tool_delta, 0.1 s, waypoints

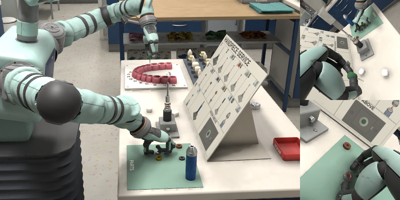R 25 645 1056, 0 98 21, 100 -2 6, 16, tips 13 20 90, 14 60 91, 5 37 62. L 1 457 1411, 0 100 0, -40 0 92, 4, tips 15 -27 90, 16 -48 92, 5 -38 54. Base. Camera 642, 0 40 91, 100 0 0

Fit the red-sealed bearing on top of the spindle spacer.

R500500501500500500494t501504501i501495501m500500500 L499500500501500499497t500497499i500504498m500501501 B500500500
